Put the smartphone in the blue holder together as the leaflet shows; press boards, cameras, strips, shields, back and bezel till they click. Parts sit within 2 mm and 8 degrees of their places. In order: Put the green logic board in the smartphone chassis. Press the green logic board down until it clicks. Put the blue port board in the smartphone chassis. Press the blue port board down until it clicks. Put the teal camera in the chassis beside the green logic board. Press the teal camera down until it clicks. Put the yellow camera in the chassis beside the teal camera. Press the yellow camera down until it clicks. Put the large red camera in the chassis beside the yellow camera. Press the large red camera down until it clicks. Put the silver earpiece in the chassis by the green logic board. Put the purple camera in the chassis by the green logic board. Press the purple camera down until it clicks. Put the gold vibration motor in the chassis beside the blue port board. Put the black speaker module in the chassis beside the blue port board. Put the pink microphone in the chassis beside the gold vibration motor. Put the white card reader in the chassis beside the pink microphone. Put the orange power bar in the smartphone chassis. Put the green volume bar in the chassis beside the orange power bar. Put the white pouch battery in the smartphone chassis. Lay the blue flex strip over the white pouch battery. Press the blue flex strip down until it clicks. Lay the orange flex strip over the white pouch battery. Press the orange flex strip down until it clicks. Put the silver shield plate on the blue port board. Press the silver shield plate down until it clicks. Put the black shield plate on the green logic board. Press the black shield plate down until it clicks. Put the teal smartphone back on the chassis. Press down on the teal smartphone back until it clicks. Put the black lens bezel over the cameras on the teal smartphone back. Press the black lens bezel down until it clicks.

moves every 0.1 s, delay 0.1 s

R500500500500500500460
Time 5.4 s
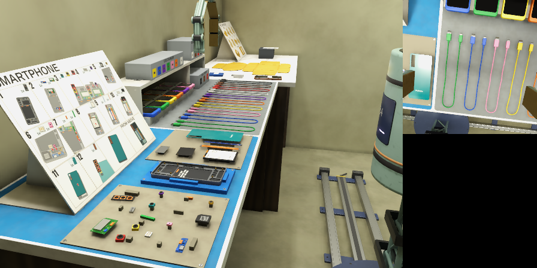C520 R508533545500600500527500596176e566351512

R499498496500500500460
R497495490500500500460
R493494480
R490494470500500500460
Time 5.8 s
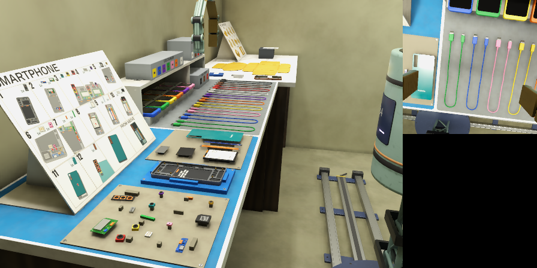C520 R507531542500600500527500596161e566350510

R487496460500501500460
R485496452500501500460
R484497448499500500460
R483497447499500500460
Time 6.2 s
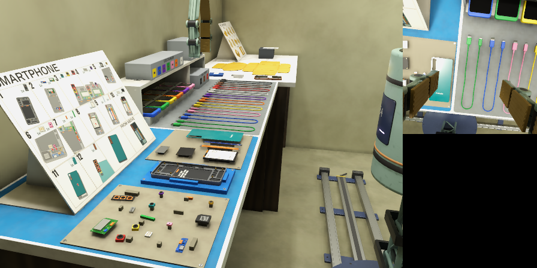C520 R501530525500600501528499596103e564348500

R483497447499501500460
R482498446498501500460
R482499446498500501473
R482499447498500501500
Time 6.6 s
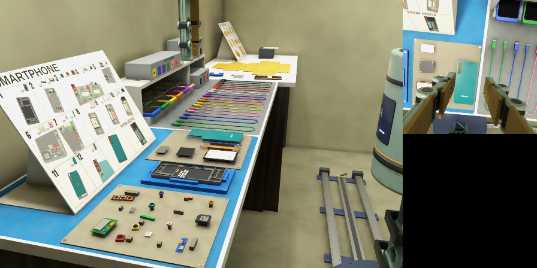C520 R494529503501600502529498596045e561348487

R483499447
R483499447
R483500447498501500500
R483500446
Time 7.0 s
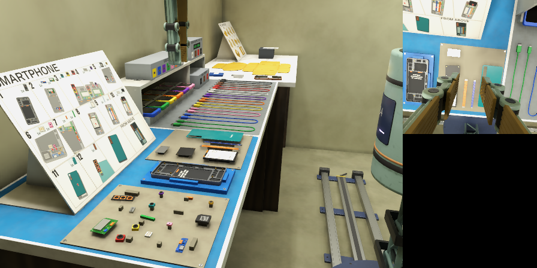C520 R487528480500600502530498595040e557348474

R483501447
R483501446
R482501447497501501500
R482501447
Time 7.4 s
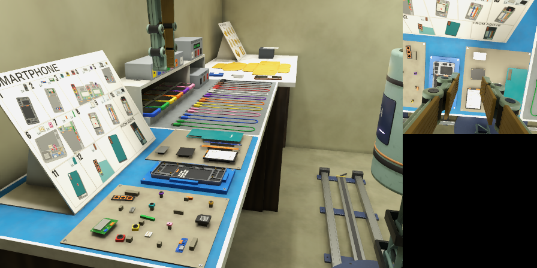C520 R480528458501600502531498595040e553351461

R483501447
R483502446
R482502446498501500500
R482502447
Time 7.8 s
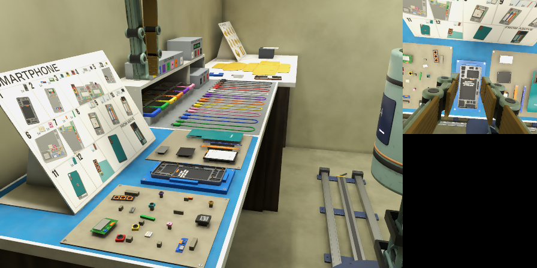C520 R473529435501600501531499595040e549355448

R482503447
R483503447
R483503447
R482504447499501501500
